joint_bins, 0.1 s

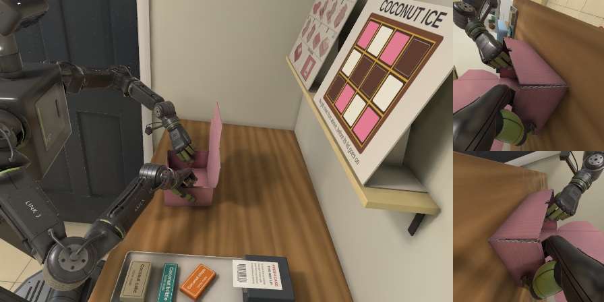R joints 47 37 -61 111 46 -49 -37, 501 -45 38, 63 0 -77, 1 100 1, 5, tips 13 33 123, 22 53 122, 6 52 122, -11 44 56, -22 41 51. L joints 63 60 -81 109 77 -30 -59, 507 173 40, 63 -1 -77, 3 100 0, 5, tips 13 -35 124, 23 -55 124, 7 -54 124, -11 -44 56, -22 -42 50. Torso joints 409. Base. Camera 445 -849 706, 16 84 -51, 99 -13 10

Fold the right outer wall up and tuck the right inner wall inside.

132 128 130 132 127 123 131 0 128 127 128 128 128 128 128 128 128 128 128 128 128 128 128 129 129 129 129 127 127 129 1 128 128 128 128 128 128 128 128 128 128 128 128 128 128 128 128 128 128 128
